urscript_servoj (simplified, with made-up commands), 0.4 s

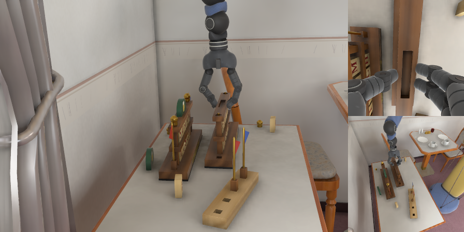R joints 87 63 -110 101 -70 -4 -34, 669 -495 162, -4 1 -100, -95 31 5, 28, tips 0 -25 176, 15 25 178, -15 25 178. Torso joints 862. Base. Camera 978 854 541, -10 -95 -29, -99 12 -5
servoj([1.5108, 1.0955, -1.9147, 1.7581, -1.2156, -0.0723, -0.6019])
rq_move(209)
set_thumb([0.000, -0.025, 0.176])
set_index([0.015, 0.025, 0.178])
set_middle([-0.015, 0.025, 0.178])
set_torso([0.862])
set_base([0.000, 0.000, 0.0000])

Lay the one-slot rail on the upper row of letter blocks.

servoj([1.5024, 1.1045, -1.9144, 1.7716, -1.1983, -0.0926, -0.5995])
rq_move(233)
set_thumb([0.000, 0.002, 0.164])
set_index([0.015, 0.003, 0.170])
set_middle([-0.015, 0.004, 0.170])
